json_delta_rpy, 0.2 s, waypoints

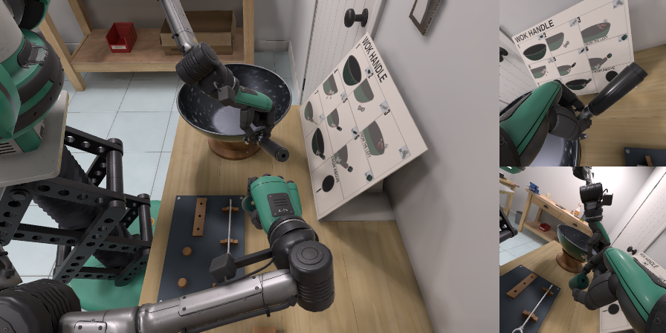R 426 -329 176, -9 48 -87, 17 87 46, 13, tips 15 28 124, 15 66 125, 7 45 63, -11 43 56, -22 42 51. L 499 -155 154, 3 -21 -98, -99 -11 -1, 0, tips 16 -36 123, 17 -55 125, 7 -45 63, -11 -43 56, -22 -42 51. Base. Camera 341 -604 646, 17 60 -78, 96 -29 -1

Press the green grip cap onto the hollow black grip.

{"right": {"position": {"x": 24.9, "y": 3.9, "z": 19.1}, "rotation": {"roll": 8.6, "pitch": 3.0, "yaw": -3.1}, "grip": 0.00, "thumb": {"thumb_x": 0.9, "thumb_y": 18.3, "thumb_z": -5.7}, "index": {"index_x": 2.5, "index_y": -18.4, "index_z": -5.9}, "middle": {"middle_x": 0.0, "middle_y": 0.0, "middle_z": -0.1}, "ring": {"ring_x": 0.2, "ring_y": -0.5, "ring_z": 0.1}, "little": {"little_x": 0.4, "little_y": 0.0, "little_z": 0.0}}, "left": {"position": {"x": -0.1, "y": 0.5, "z": 0.5}, "rotation": {"roll": -0.1, "pitch": 0.4, "yaw": -0.2}, "thumb": {"thumb_x": 3.5, "thumb_y": -34.4, "thumb_z": -18.3}, "index": {"index_x": 5.8, "index_y": 30.3, "index_z": -17.1}, "middle": {"middle_x": 0.0, "middle_y": 0.0, "middle_z": -0.2}, "ring": {"ring_x": 0.2, "ring_y": 0.5, "ring_z": 0.0}, "little": {"little_x": 0.5, "little_y": 0.1, "little_z": 0.0}}}
